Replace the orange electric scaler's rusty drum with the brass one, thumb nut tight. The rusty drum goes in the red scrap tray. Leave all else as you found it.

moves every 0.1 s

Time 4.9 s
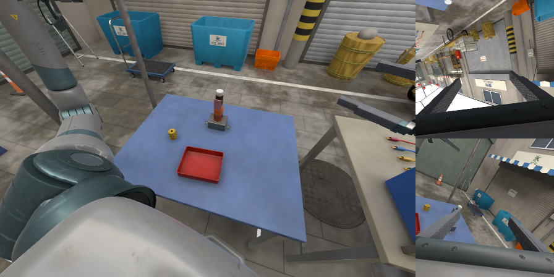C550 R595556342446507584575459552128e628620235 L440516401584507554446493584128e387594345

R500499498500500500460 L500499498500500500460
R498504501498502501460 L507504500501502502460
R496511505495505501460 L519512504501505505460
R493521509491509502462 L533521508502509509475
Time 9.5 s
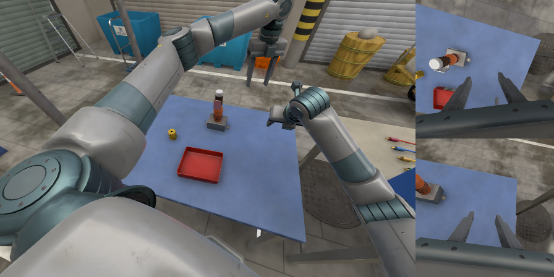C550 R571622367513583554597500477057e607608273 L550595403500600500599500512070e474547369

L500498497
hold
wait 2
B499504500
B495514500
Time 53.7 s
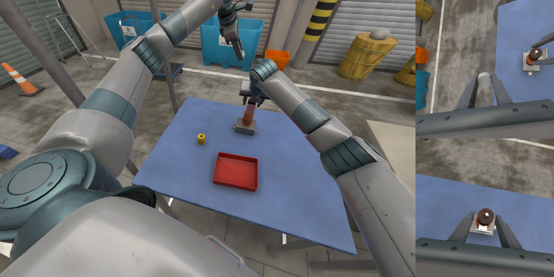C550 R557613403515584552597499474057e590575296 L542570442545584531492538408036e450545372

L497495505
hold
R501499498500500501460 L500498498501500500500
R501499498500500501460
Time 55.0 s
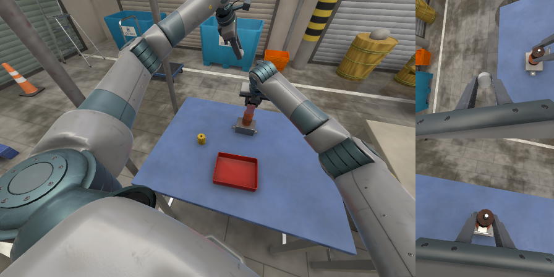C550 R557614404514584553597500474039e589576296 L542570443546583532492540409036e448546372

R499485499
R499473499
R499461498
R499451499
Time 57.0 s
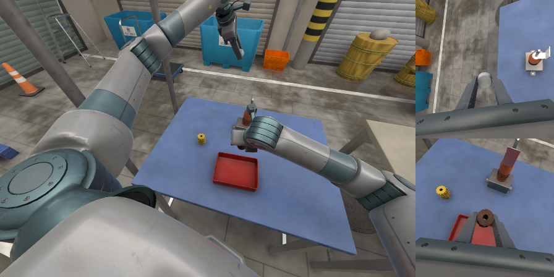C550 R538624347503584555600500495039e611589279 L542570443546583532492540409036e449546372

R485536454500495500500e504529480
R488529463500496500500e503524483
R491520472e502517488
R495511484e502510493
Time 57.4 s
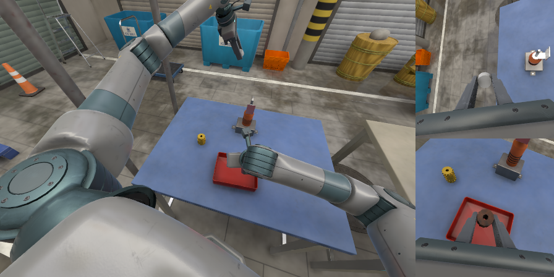C550 R534634335500584555600500500039e612598274 L542570443546583532492540409036e448546372

R498504492e502504497
Re502501498
hold
hold
R500508499
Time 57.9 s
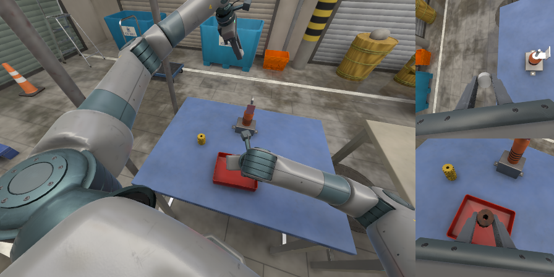C550 R534635334500584555600500500039e612599273 L542570443546583532492540409036e449546372

R500519499500499500500
R500530498
R501533498
R500529498
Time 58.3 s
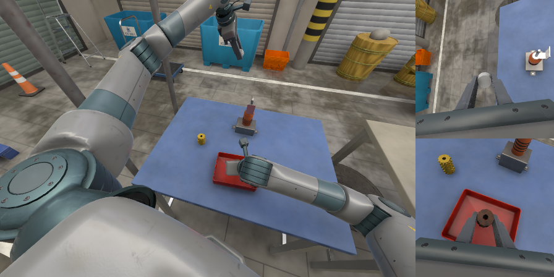C550 R534645334500584554600500500039e612603270 L542570443546583532492540409036e449546372

R500523499
R500517498
R500516499500500500519
R500510499
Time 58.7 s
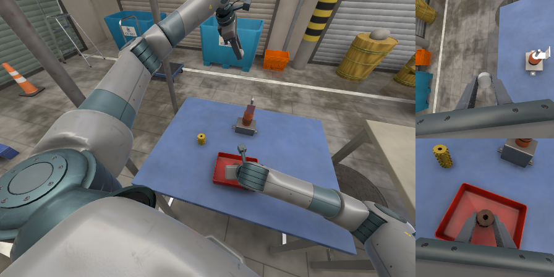C550 R534652334500584554600500501056e611607266 L542570443546583532492540409036e449546372

hold
hold
R501500499
hold
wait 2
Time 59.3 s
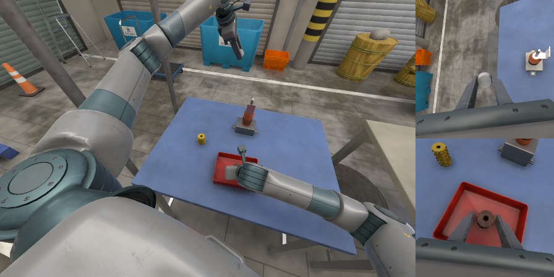C550 R534653334500584554600500501058e611608266 L542570443546583532492540409036e449546372

R500487494e503493504
R499473490e504488508
R497456488501499500500e503481513
R493449490500497500508e501477518
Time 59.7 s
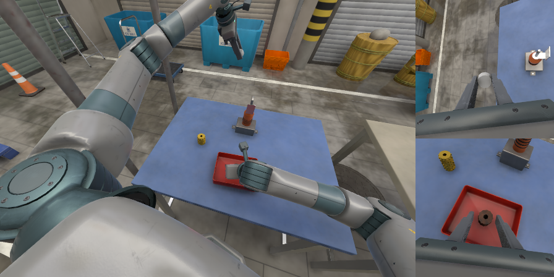C550 R533643331499584555600500501058e612605268 L542570443546583532492540409036e449546372

R482453505500492500500e495473525
R471465523500486500500
R462480539500482500500
R459490547500480500500
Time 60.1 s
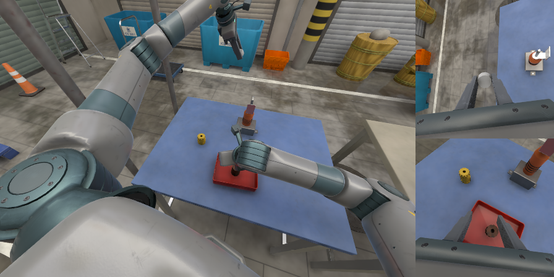C550 R523632340491584553598500518066e609596278 L542570443546583532492540409036e449546373

R459496550500480500500
R459498550500480501500
R459499550501480501500
R459501550501480501500
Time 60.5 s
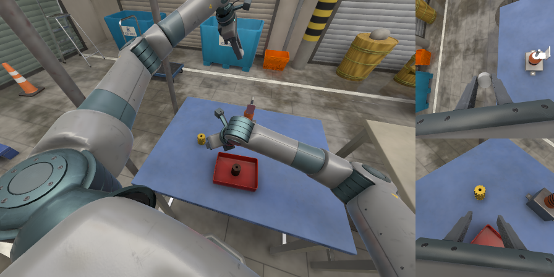C550 R509632358478584549591500541066e599590286 L542570443546583532492540409036e449546372

R462508547501482501500
R467517541501485501500
R477523529501490500500
R487523517
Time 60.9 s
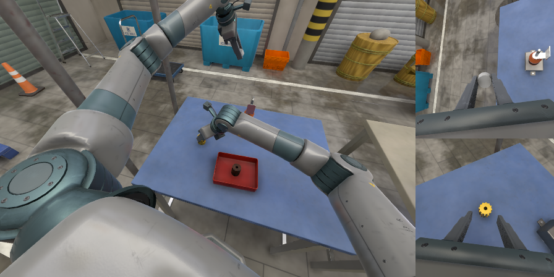C550 R498637371470584544583500556066e588587292 L542570443546583532492540409036e449546372

R495516507
hold
hold
hold
hold
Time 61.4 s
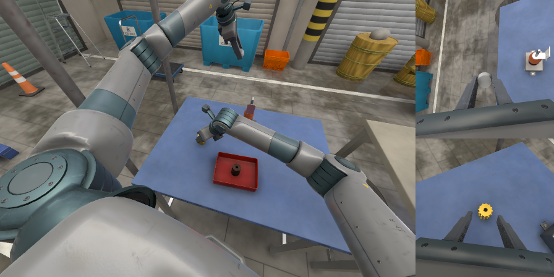C550 R497641373470584545583500556066e586589292 L542570443546583532492540409036e449546372

R497508504
R494517508
R492524512
R491525513
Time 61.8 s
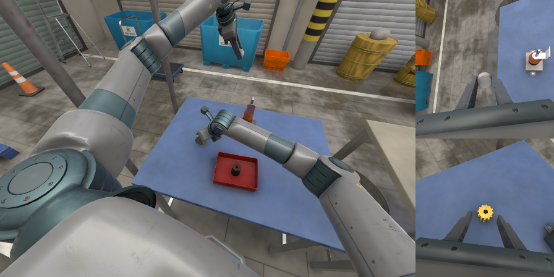C550 R496646376470584545583500556066e583591293 L542570443546583532492540409036e449546372

R492523512
R493518509
R496511505
hold
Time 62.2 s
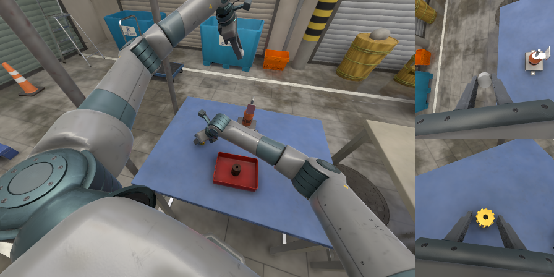C550 R493653379470584545583500556066e577594293 L542570443546583532492540409036e449546372

hold
R501499499501500500460
R501499499500500500460
R501499499500500500460
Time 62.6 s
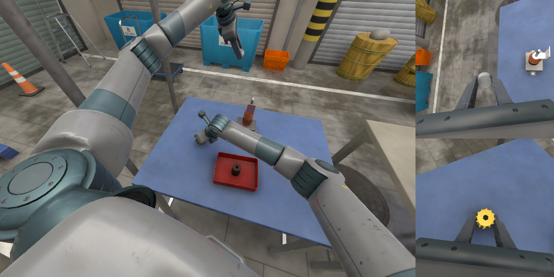C550 R493653380470584545583500556039e577594293 L542570443546583532492540409036e449546372

R501499499500500500490
R501499499500500500490
R501499499500500500490
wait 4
R500486499
R500472499
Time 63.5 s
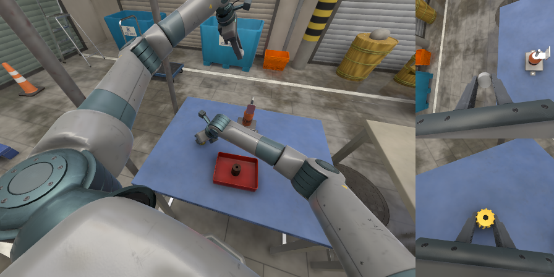C550 R493653380470584545583500556039e577594293 L542570443546583532492540409036e449546372

R501454499
R504444499500502501500
R513439503501507500500
R521440507500512500500
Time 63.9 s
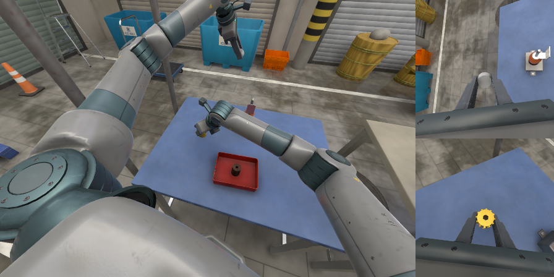C550 R495636380471584546584500554039e580585296 L542570443546583532492540409036e449546372

R529447511500517500500
R535454513500520500500
R538460514501521500500
R539461514501522500500
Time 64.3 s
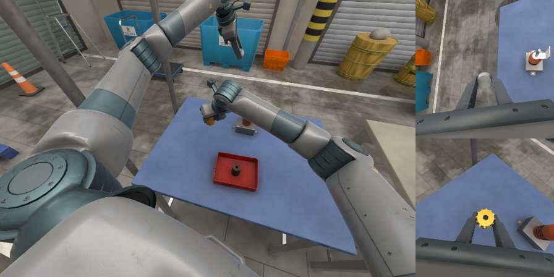C550 R506619385482584551594500534039e584576298 L542570443546583532492540409036e449546372

R540463513501522500500
R540462513500522500500
R540463513500522500500
R540463513500522500500
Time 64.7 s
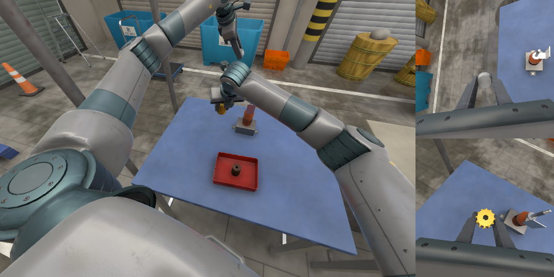C550 R520606390496584554600500508039e586568299 L542570443546583532492540409036e449546372

R540463513501522499500
R542463513501522499500
R546467515500520500500
R552472517500518500500
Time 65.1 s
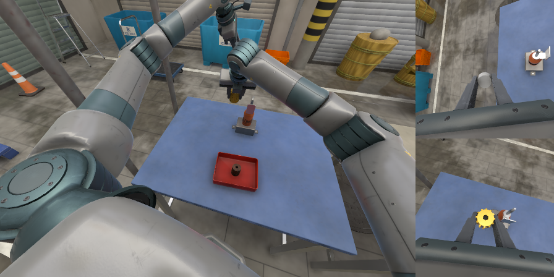C550 R535594395510584553598500481039e586559301 L542570443546583532492540409036e449546372

R555483518500513500500
R554493518501508500500
R545500515501504500500
R533502511
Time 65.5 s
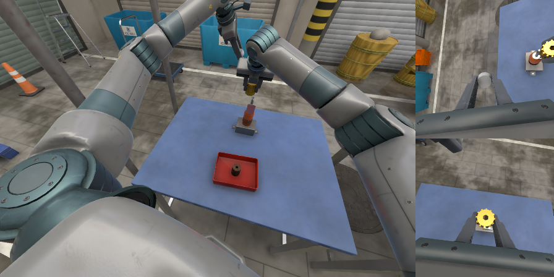C550 R553591402516584551595500469039e590555300 L542570443546583532492540409036e449546372

R518501505
hold
hold
hold
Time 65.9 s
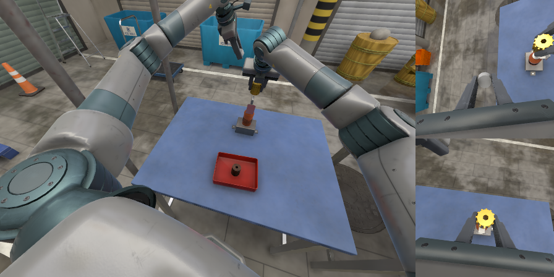C550 R558592404517584552595500469039e591555299 L542570443546583532492540409036e448546372

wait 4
R500497497
hold
hold
R500498498
hold
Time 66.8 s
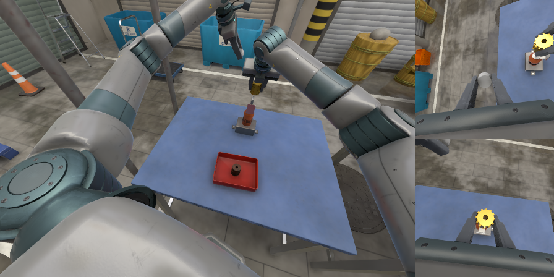C550 R558592404517584552595500469039e591555299 L542570443546583532492540409036e449546372

hold
R500505498
R500511498
R500516498
R500517498
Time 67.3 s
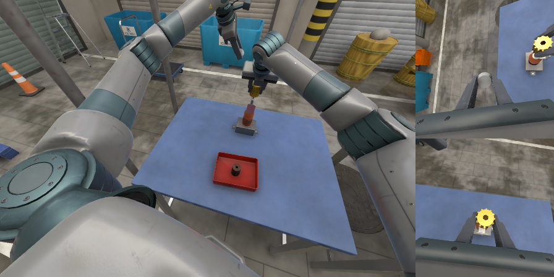C550 R558595404517584552595500469039e591557299 L542570443546583532492540409036e449546372

R500517498
R500517498
R500519498
R500523498
